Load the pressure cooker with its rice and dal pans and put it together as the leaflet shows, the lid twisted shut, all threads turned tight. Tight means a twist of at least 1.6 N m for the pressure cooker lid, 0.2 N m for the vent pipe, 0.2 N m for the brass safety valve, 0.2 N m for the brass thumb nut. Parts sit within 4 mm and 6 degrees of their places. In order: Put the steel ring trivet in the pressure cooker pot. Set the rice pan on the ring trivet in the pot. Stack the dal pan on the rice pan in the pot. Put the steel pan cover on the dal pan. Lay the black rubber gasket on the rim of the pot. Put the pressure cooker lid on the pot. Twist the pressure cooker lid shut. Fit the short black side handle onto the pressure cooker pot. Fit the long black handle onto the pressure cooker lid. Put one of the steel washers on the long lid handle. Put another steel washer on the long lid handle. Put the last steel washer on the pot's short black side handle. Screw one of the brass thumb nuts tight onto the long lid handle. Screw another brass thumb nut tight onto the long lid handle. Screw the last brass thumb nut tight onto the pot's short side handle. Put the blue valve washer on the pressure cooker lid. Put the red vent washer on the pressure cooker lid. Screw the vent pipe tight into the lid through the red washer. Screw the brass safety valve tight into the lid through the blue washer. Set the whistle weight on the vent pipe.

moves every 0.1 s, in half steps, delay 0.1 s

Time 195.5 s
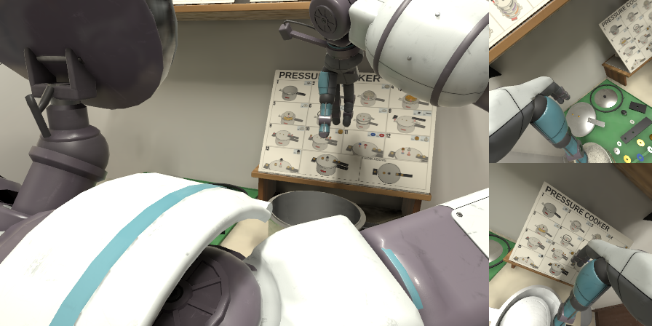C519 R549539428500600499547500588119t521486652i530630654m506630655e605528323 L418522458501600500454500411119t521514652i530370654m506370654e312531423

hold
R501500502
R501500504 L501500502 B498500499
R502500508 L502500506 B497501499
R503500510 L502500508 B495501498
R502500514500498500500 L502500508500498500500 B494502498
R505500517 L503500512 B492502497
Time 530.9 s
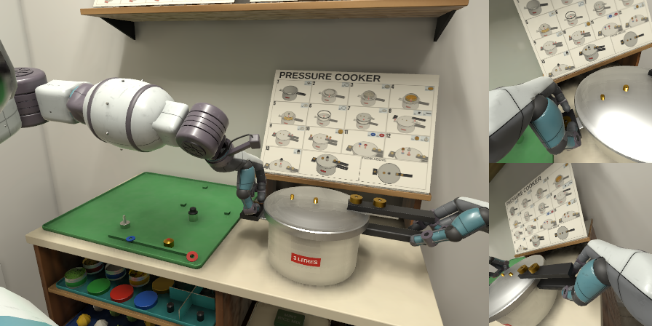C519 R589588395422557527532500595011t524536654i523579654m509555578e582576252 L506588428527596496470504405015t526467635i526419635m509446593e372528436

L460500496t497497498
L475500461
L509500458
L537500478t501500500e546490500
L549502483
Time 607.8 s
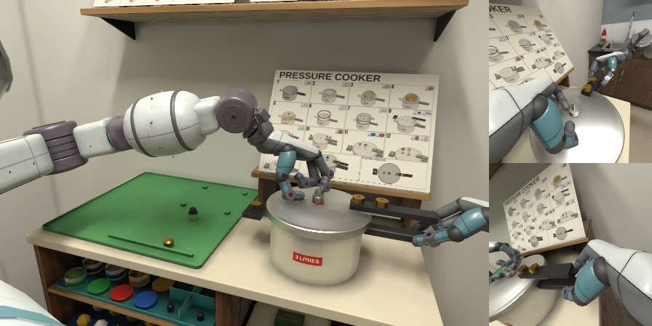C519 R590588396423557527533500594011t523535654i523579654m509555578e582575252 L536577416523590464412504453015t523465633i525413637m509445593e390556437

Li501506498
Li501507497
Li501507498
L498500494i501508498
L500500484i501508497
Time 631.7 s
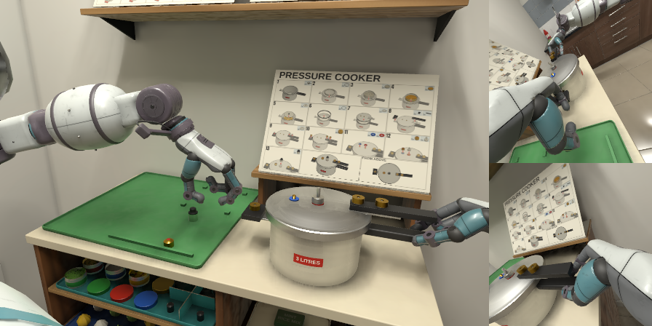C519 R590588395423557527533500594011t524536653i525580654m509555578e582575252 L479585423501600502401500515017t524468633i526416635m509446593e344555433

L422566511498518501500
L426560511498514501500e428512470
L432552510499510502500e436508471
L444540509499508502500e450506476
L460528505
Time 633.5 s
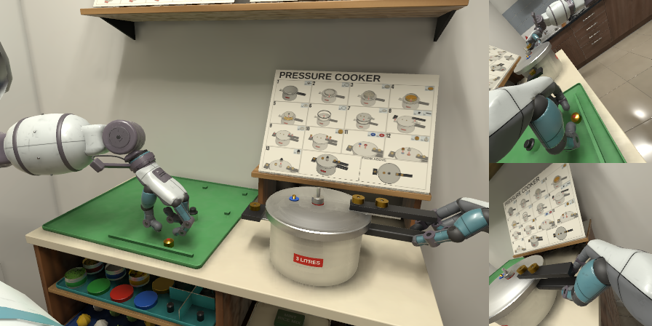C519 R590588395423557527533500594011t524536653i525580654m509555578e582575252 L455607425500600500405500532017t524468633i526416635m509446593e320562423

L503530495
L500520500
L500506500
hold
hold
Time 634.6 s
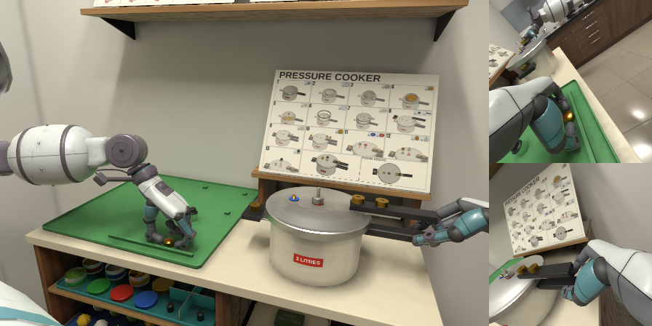C519 R590588395423557527533500594011t524536653i525580654m509555578e582575252 L455613424500600500405500532017t524468633i526416634m509446593e321564423

R500500500 L500500500
hold
Li499499501
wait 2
L498500501
Lt500497500i500502500
Lt500495500i501505500
L500500500
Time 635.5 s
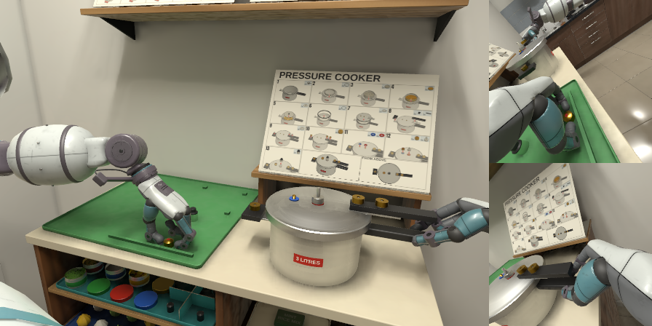C519 R590588395423557527533500594011t524536653i525580654m509555578e582575252 L455613424500600500405500532014t524466633i526418635m509446593e320564423

Li501505500
Li500505500
Lt500502500i500501500
Lt501496498i501505498m500500497
Lt501490495i502509495m500501496
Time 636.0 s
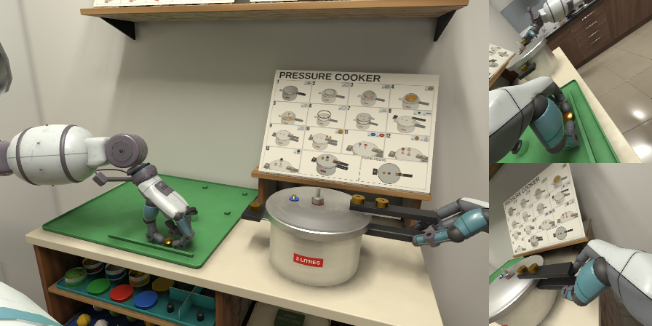C519 R590588395423557527533500594011t524536653i525580654m509555578e582575252 L455613424500600500405500532010t524464633i526422635m509446592e320564423

L500490500500498500500t501488495i502511495m500501496
L500468500500496500500t501488496i502512495m500500496
L506442500500490500500t501488496m500500496
L516426500500480500500i502512495m500500496
L531424500500470500500t502487495m500500496
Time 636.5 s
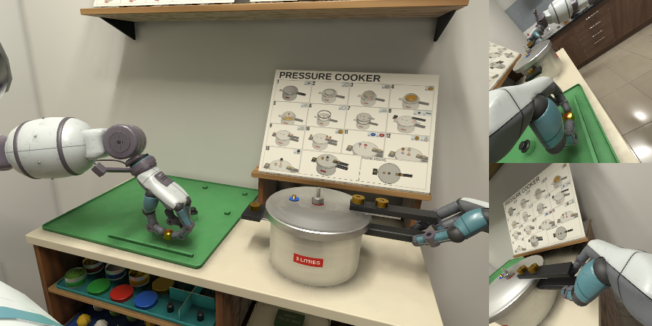C519 R590588395423557527533500594011t524536653i525580654m509555578e582575252 L456605424500600500404500527007t524462632i527424635m509446586e321563423

L546436500501464502500e537472521
L558446501500462500500m500500496
L562452500502462499500
L562454500502462499500
L562454500502462499500m500498498
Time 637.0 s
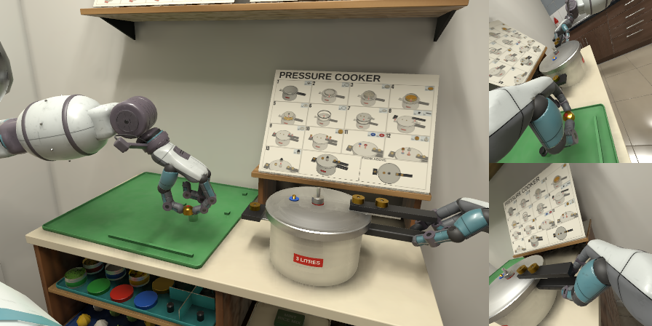C519 R590588395423557527533500594011t524536653i525580654m509555578e582575252 L469590424499600499400499494007t524462632i527423635m509446580e330557429

L562456500502460499500
L562456500502460499500
L562454500502462499500e580464520
L562454500502462499500
L562456500502460499500
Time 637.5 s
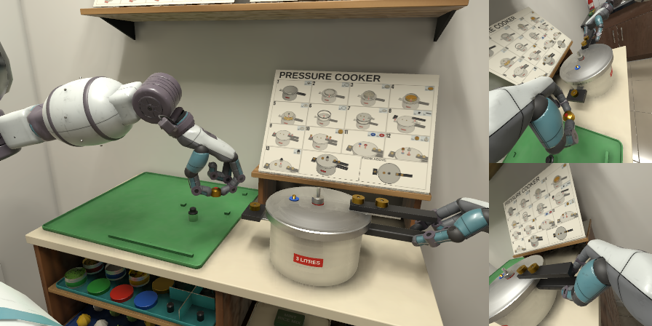C519 R590588395423557527533500594011t524536653i525580654m509555578e582575252 L487577425500600499410499457008t524462632i527423635m509444579e353548436

L562460500502460501500
L564462499502462501500
L568470498502462499500
L570482498502462499500e597466499
L572498499502462501500
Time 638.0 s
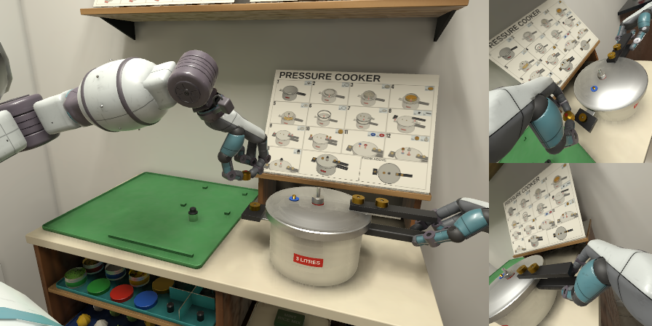C519 R590588395423557527533500594011t524536653i525580654m509555578e582575252 L504568424500600498430499428008t524462632i527423635m509444579e377541438

L574510499504462501500
L574522499502462501500
L570526500502466501500
L562524498502472499500
L545520498502480499500e558494486
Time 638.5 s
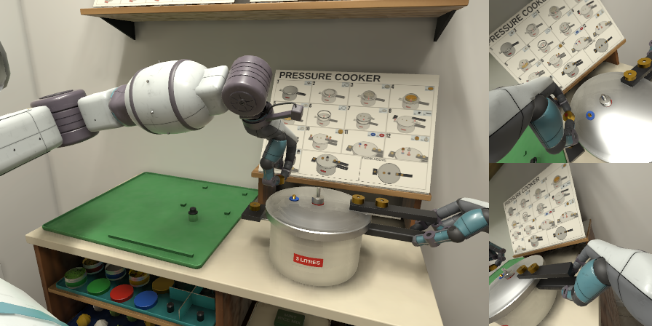C519 R590588395423557527533500594011t525536653i525580654m509555578e582575252 L522572424500600499456499410008t524462632i527423635m509444579e402539435

L521510501502488499500e531492492
L504502501502496499500e510496497
hold
hold
hold
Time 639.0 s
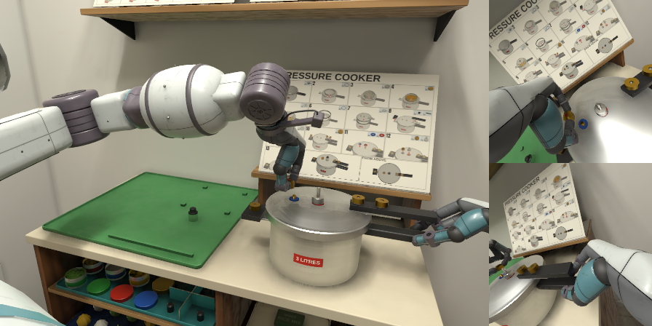C519 R590588395423557527533500594011t525536653i525580654m509555578e582575252 L525574424500600500461500408008t524462632i527423635m509444579e406538434

Lt503488496
Re502508499 L502500493
L507502481
L511508470
Rt504529490i504470488 L513506470
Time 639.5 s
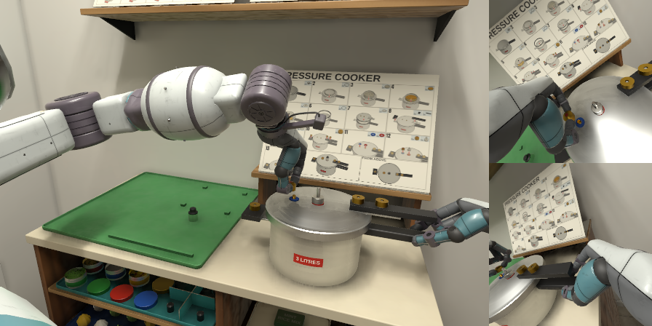C519 R590588395423557527533500594011t525536653i525580654m509555578e582576252 L526574421500600500460500408008t525462633i527423635m509444579e408539434

L508510477
L503506489
hold
hold
hold
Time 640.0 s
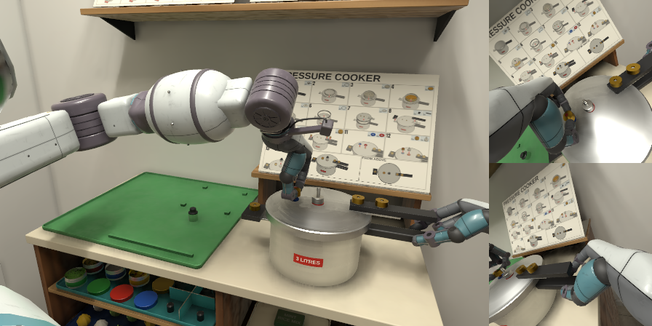C519 R591589395423557527533501594011t526536653i529579655m509555578e582576252 L527576418500600500460500408008t525462633i527423635m509444579e410540433

L500502500
L500506500
L500510500
R498500501500500500500 L498498501
hold
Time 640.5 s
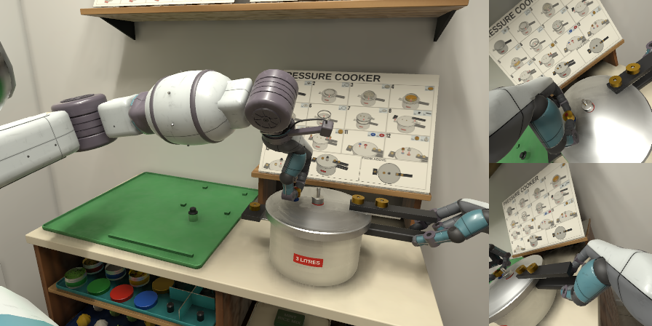C519 R591589395423557527534501594011t526536653i529579655m509555578e582576252 L527576418500600500460500408008t525462632i527423635m509444579e410540433

hold
R498498501
hold
Ri500469487
hold
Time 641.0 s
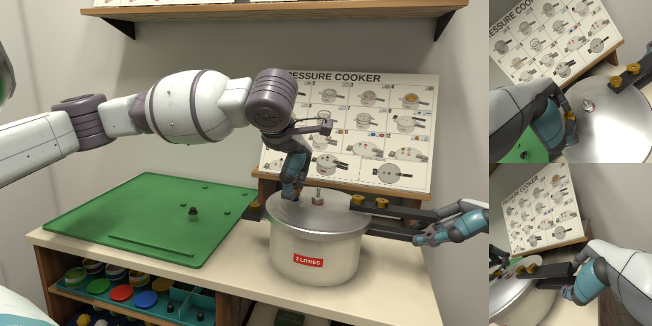C519 R591589395423557527534501594011t526536653i527579654m509555578e582576252 L527576418500600500460500408008t525462633i527423635m509444579e410540433

R500500500 L501500502
Rt506530490i505471488 L503502503
L501502502
L498502499
L497502497
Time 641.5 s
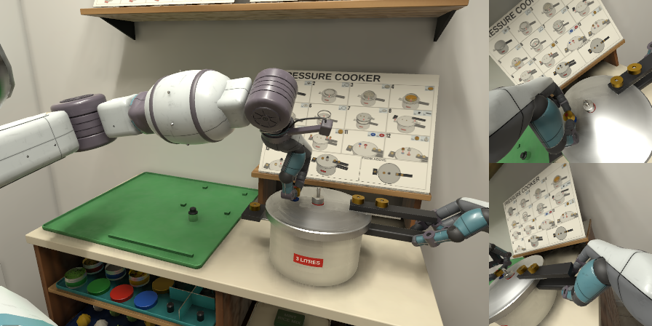C519 R590588396423557527533500594011t524536653i524579654m509555578e582576252 L527576418500600500460500408008t525462633i527423635m509444579e410540433

L499500496
L501500496
L505500497
L506500498
L506500500
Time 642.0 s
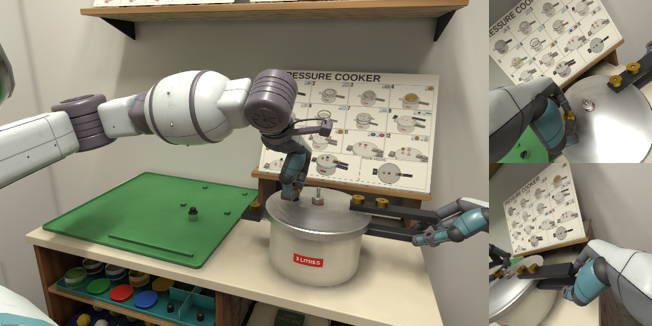C519 R590588396423557527533500594011t524536653i524579654m509555578e582576252 L527576418500600500460500408008t525462633i527423635m509444579e410541433

L503500503
L501500504
L501500504
hold
hold
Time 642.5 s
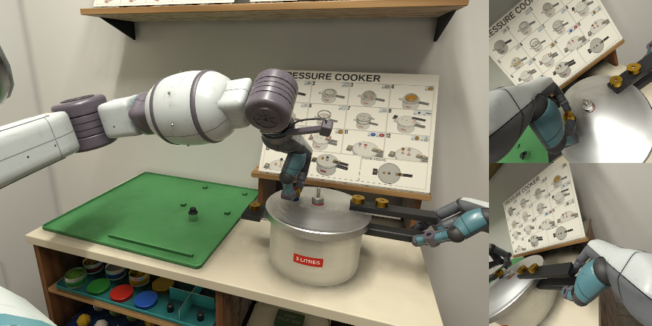C519 R590588395423557527533500594011t524536653i524579654m509555578e582576252 L527576418500600500460500408008t525462633i527423635m509444579e410541433

hold
L501504502
L500510500
L499514498
L501512498
R502502499500500500500 L502500501
hold
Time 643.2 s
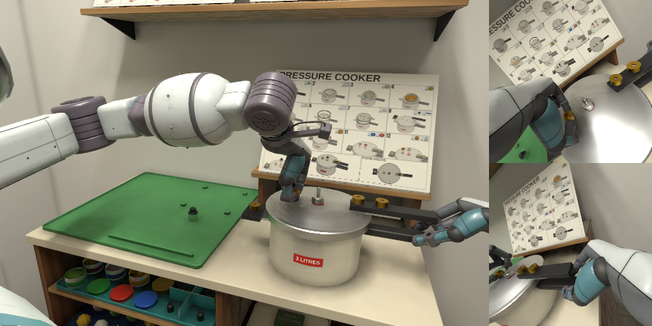C519 R590588395423557527533500594011t524536653i524579654m509555578e582576252 L527577418500600500460500408008t525462632i527423635m509444579e410542433

hold
hold
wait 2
L501502498502496499500t501493498i501507497
Rt504530490 L499504498506490498500t500499500i500501500
L499506496506490498500t500501500i500499500
